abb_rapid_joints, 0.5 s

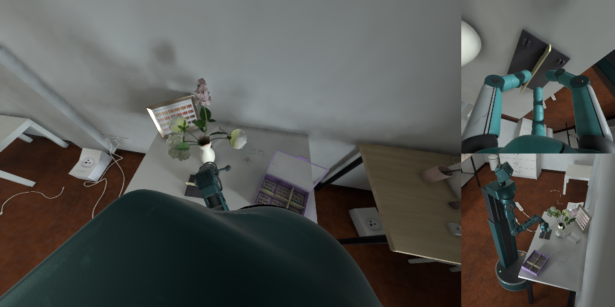R joints -64 -4 121 -14 -79 -143, 232 309 85, -10 17 -98, -87 -49 1, 29, tips 0 -23 152, 20 12 152, -20 11 152. Torso joints 679. Base. Head 38 58. Camera 84 43 809, 42 33 -85, 62 -79 0
MoveAbsJ [-64.1,-3.7,121.4,-14.1,-79.1,-143.2], vmax, fine, tool0;
g_MoveTo 29.3;
Set_thumb [0.0,-22.9,152.2];
Set_index [20.0,11.6,152.1];
Set_middle [-19.7,11.4,152.1];
Set_torso [678.8];
Set_base [0.0,0.0,0.0];
Set_head [38.1,58.0];

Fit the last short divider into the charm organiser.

MoveAbsJ [-64.5,-4.3,119.6,-13.5,-75.8,-143.3], vmax, fine, tool0;
g_MoveTo 29.2;
Set_thumb [0.0,-22.8,152.1];
Set_index [20.1,11.7,152.1];
Set_middle [-19.8,11.5,152.0];
Set_base [-0.2,0.0,0.0];
